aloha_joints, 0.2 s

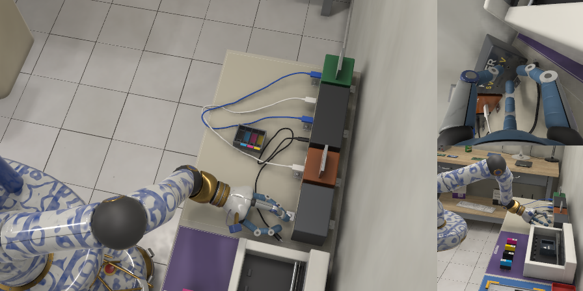R joints -17 59 37 110 -141 73 -37, 584 342 50, 93 12 -36, -35 -5 -93, 26, tips 0 -21 147, 18 11 146, -18 10 146. Torso joints 507. Base. Camera 649 -55 1303, -21 37 -90, 91 41 -4
[-0.304, 1.028, 0.637, 1.913, -2.466, 1.270, -0.642, 0.18, 0.000, -0.021, 0.147, 0.018, 0.011, 0.146, -0.018, 0.010, 0.146, 0.507, 0.000, 0.000, 0.000]

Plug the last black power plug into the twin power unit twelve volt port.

[-0.333, 1.014, 0.689, 1.861, -2.246, 1.290, -0.698, 0.19, 0.000, -0.021, 0.147, 0.018, 0.011, 0.146, -0.019, 0.010, 0.146, 0.507, 0.000, 0.000, 0.000]
